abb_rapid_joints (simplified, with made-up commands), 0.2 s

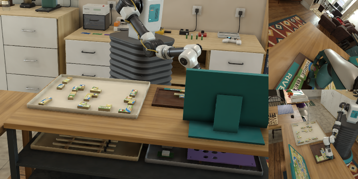R joints 52 -1 58 23 -78 -40, 659 -149 17, -2 0 -100, 74 67 -2, 13, tips 19 27 107, 18 65 108, 6 45 63, -11 43 56, -22 42 51. Torso joints 282. Base. Camera 1817 -1572 708, -72 60 -35, 63 78 3
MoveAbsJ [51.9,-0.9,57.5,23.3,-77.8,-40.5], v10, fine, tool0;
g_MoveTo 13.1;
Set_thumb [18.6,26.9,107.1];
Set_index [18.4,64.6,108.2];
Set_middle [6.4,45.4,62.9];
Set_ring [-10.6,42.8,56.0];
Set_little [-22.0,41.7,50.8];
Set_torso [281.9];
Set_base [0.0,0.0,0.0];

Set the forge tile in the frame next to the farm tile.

MoveAbsJ [51.5,-1.0,57.6,23.2,-77.4,-40.5], v20, fine, tool0;
g_MoveTo 0.0;
Set_thumb [18.4,36.2,103.0];
Set_index [19.9,53.7,103.2];
Set_middle [6.4,45.5,62.9];
Set_ring [-9.9,42.3,55.8];
Set_little [-21.6,41.7,50.8];
Set_base [0.2,0.2,0.0];
